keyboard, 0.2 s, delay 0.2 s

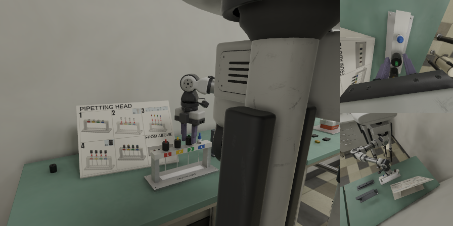R 78 296 771, 0 100 0, 77 0 -64, 35. Base. Camera 449, 0 24 97, 100 -1 0

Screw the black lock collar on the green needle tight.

> q26
